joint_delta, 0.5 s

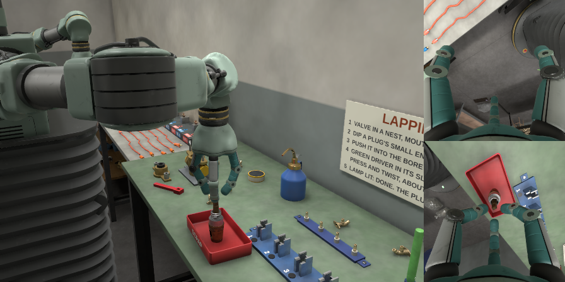R joints 104 68 -108 121 -119 100 -100, 396 -347 125, 0 0 -100, 51 -86 0, 27, tips 0 -21 146, 19 11 147, -19 11 146. L joints 85 94 -62 138 -121 133 -92, 248 409 222, 0 0 -100, 0 -100 0, 142, tips 0 82 147, 71 -41 147, -71 -41 147. Torso joints 251. Base. Camera 104 -958 468, 40 86 -32, 90 -43 -3

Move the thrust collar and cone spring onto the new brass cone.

R436491491492474436537517t500491500i507504500m493504500 B500500500
